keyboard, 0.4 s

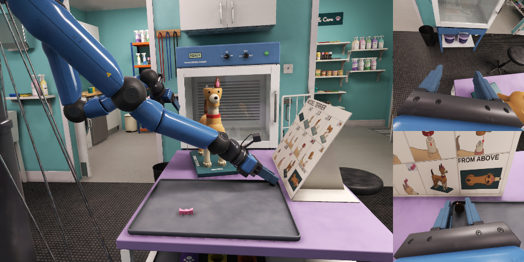R 240 360 855, 81 59 5, 6 0 -100, 32. L -134 164 1294, 28 64 71, 93 0 -37, 73. Base. Camera 393, -1 22 98, 100 4 0

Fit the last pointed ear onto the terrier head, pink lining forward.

R> r6 s1 x32
